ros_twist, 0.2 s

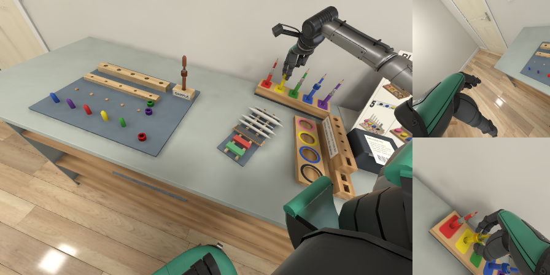R 495 -677 914, -12 -9 -99, 66 -75 -1, 21, tips 14 29 124, 24 65 126, 6 64 125, -10 43 56, -22 42 51. L 484 287 1290, 0 0 -100, -95 -30 0, 96, tips 15 12 123, 21 -106 124, 4 -106 125, -13 -107 122, -28 -104 102. Base. Head -32 39. Camera 165 -46 1208, 50 -42 -76, -52 -84 12

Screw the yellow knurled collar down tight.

right_twist: {linear: {x: -0.003, y: 0.001, z: -0.002}, angular: {x: -0.01, y: -0.02, z: 1.90}}
right_gripper: {position: 0.022}
right_thumb: {thumb_x: 0.000, thumb_y: 0.000, thumb_z: 0.000}
right_index: {index_x: 0.000, index_y: 0.000, index_z: 0.000}
right_middle: {middle_x: 0.000, middle_y: 0.000, middle_z: 0.000}
right_ring: {ring_x: 0.000, ring_y: -0.006, ring_z: 0.022}
right_little: {little_x: -0.004, little_y: -0.002, little_z: 0.018}
left_twist: {linear: {x: 0.000, y: 0.000, z: 0.000}, angular: {x: 0.00, y: 0.00, z: 0.00}}
left_gripper: {position: 0.096}
left_thumb: {thumb_x: 0.000, thumb_y: 0.000, thumb_z: 0.000}
left_index: {index_x: 0.000, index_y: 0.000, index_z: 0.000}
left_middle: {middle_x: 0.000, middle_y: 0.000, middle_z: 0.000}
left_ring: {ring_x: 0.000, ring_y: 0.000, ring_z: 0.000}
left_little: {little_x: 0.000, little_y: 0.000, little_z: 0.000}
cmd_vel: {linear: {x: 0.000, y: 0.000}, angular: {z: 0.00}}
head: {pan: 0.00, tilt: 0.00}
